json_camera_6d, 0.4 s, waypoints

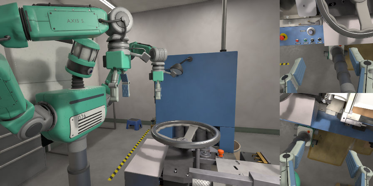R -60 10 509, 3 99 13, -29 13 -95, 76. L 99 19 868, 3 99 13, -18 13 -98, 79. Base. Camera 1444, -4 -99 -13
{"right": {"position": [-0.060, 0.010, 0.509], "rotation": [0.957, 0.010, -0.291, -0.290, 0.133, -0.948], "gripper": 0.076}, "left": {"position": [0.099, 0.019, 0.868], "rotation": [0.984, -0.007, -0.177, -0.175, 0.133, -0.976], "gripper": 0.079}, "base": [0.000, 0.000, 0.000]}

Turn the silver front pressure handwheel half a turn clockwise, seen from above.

{"right": {"position": [0.030, 0.053, 0.538], "rotation": [0.981, -0.008, -0.192, -0.190, 0.134, -0.973], "gripper": 0.064}, "left": {"position": [0.094, 0.054, 0.840], "rotation": [0.969, -0.068, 0.237, 0.244, 0.115, -0.963], "gripper": 0.064}, "base": [0.000, 0.000, 0.000]}
